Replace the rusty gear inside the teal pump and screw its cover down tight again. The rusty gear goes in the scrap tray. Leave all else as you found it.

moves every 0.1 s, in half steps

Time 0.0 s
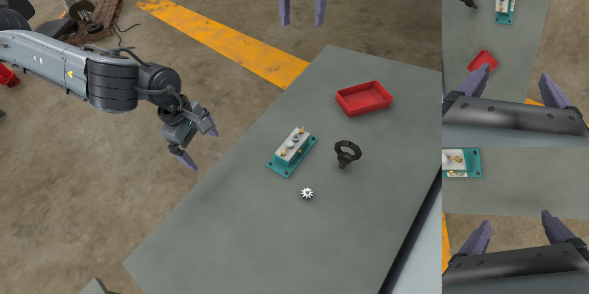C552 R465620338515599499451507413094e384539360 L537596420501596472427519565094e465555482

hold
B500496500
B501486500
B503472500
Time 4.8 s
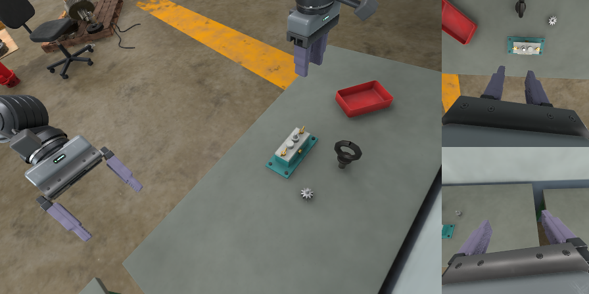C552 R439587287559562449442488419094e319531311 L531592367500600500419500442040e477532425

R500500500 L500498500500576500500e504494501
L500500500500554500500
L500502500500528500500
hold
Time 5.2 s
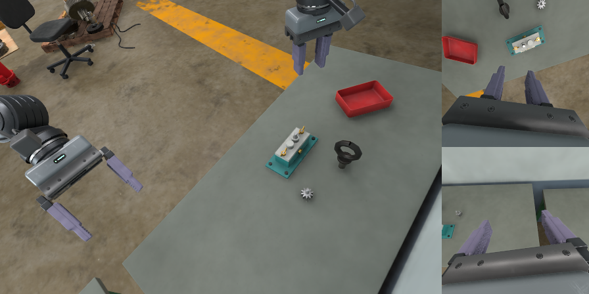C552 R439587287559562448442488419094e319530311 L531592367500600500404500472040e479530425

hold
L500500500500500500500
R500506500e499508502 L500506500e497510498
R500518500e499520502 L500518500e497520498
R500530500e500532500 L499532502e498532499
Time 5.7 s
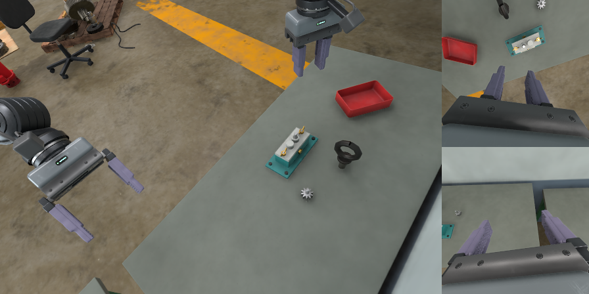C552 R439589287559562449442488419094e319533311 L531594367500600500404500472040e478532425

R500540500e500540500 L500540500e500538500
R500550500e502544501 L500550500e500542503
R500552500e503544502 L500552500e502542504
R500546500e502542501 L500546500e502540501
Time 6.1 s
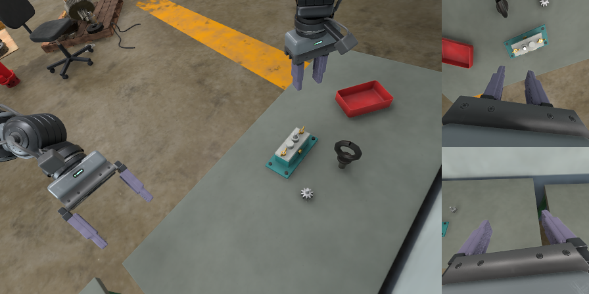C552 R439598287559562448442488419094e319542312 L531603367500600500404500472040e479541426

R500540500e500540500 L500540500e500540500
R500538500e500540500 L500540500e500540500
R500536500e500540500 L500538500e500540497
R500538500e500540500 L500538500e500540497
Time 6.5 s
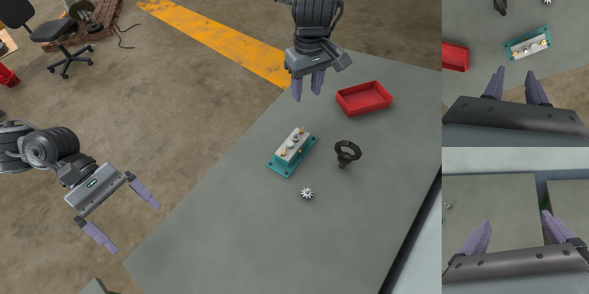C552 R439608287559562448442488419094e319551312 L531614367500600500404500472040e479550426

R500540500e500540500 L500538500e500540497
R500542500e500542500 L500542500e500542500
R500542500e500542500 L500542500e498542499
R500540500e500540500 L500540500e498540499
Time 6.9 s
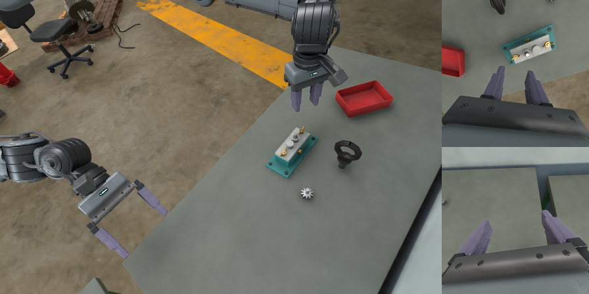C552 R439618287559562448442488419094e319560312 L531623367500600500404500472040e479559426

R500540500e500540500 L500540500e498540499
R500540500e500540500 L500540500e500540500
R500534500e498538499 L500534500e498538496
R500524500e498532496 L500524500e496534492
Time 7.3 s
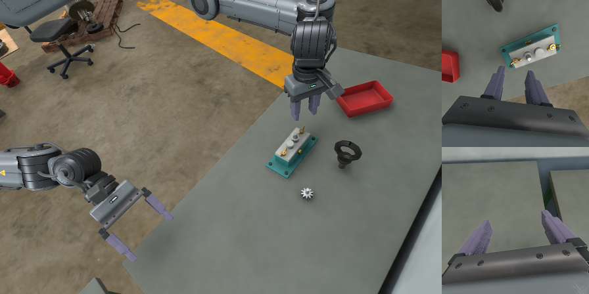C552 R439626287559562448442488419094e319569312 L531631367500600500404500472040e478568426

Re500518497 Le498520493
hold
L501500498
hold
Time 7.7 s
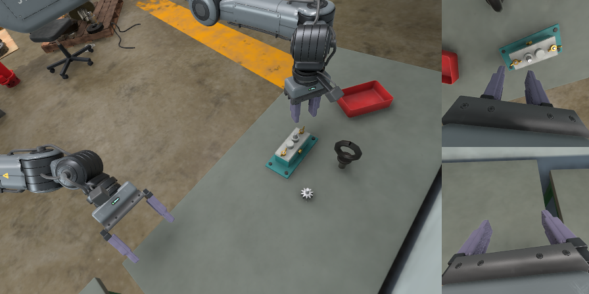C552 R439627287559562448442488419094e319571311 L531632367500600500404500472040e478571425

hold
L499506502500516500484
L500510500500534500500
L502516501500552500500
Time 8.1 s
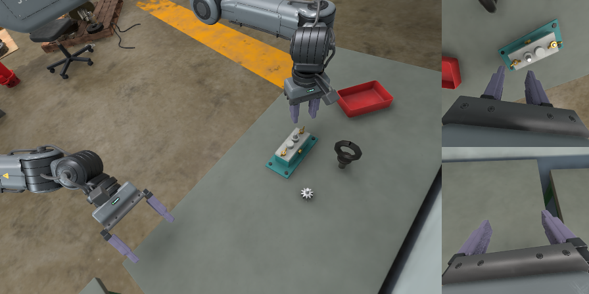C552 R439627287559562448442488419094e319571311 L531633367500600500401500484040e480570426

L500520500500562500500
L499520502502562501500
L498516499499556502500
L501514496497550500500e532466507
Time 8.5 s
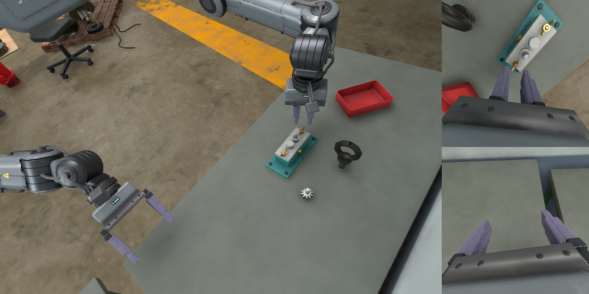C552 R439627287559562448442488419094e319571311 L531637367500600501403500525024e484567428

L498514499500544500500e543450502
L500510503500536500500e541448498
L499512502499532502500e532452497
L497518500500526503500e520458487
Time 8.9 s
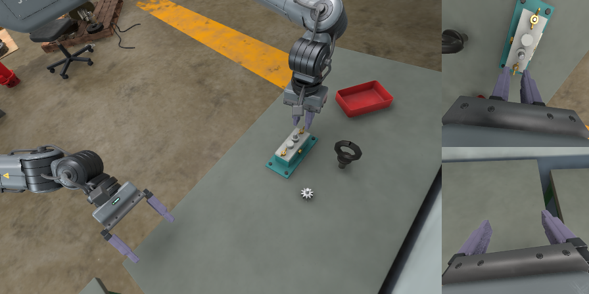C552 R439627287559562448442488419094e319571311 L531640367500600500417500556024e493556428

L499524502502518501500e509470484
L499534502500510500500e503480482
L499538502e496488479
L500524500
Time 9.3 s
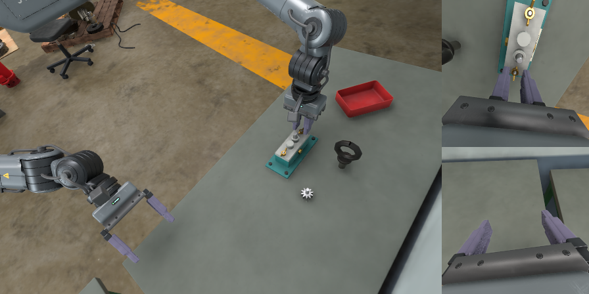C552 R439627287559562448442488419094e319571311 L531646367500600500423500563024e493551424

L498508499
hold
hold
L500500500
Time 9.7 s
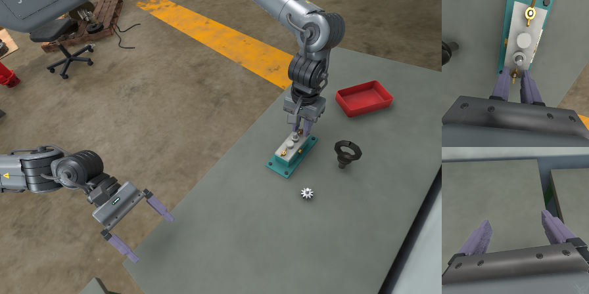C552 R439627287559562448442488419094e319571311 L531648367500600500423500563024e493551423

hold
L501500498500500500476
L501504498
L500504500500476500500e499496492
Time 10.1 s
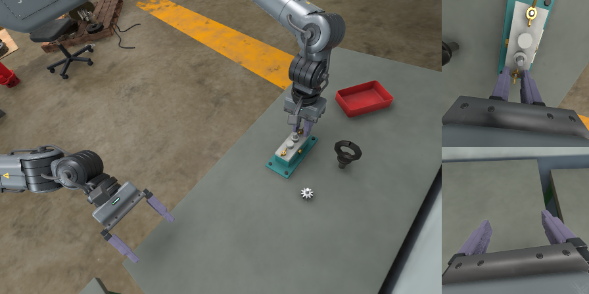C552 R439627287559562448442488419094e319571311 L531648367500600500423500563024e493551422

L500502500500432500500
L501500498500400500500
L500502500500390500500
L500502500500390500500
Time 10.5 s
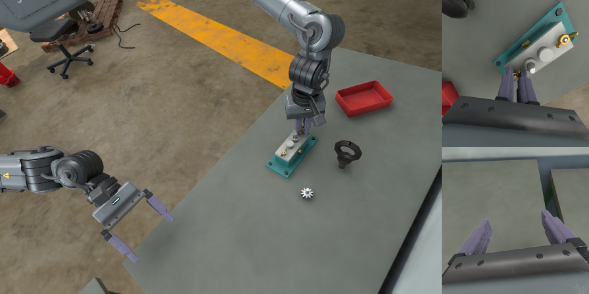C552 R439627287559562448442488419094e319571311 L531648367500600500400500493012e492552423

L500502500500390500500
L500502500500390500500
L500502500500390500500
L500502500500390500500
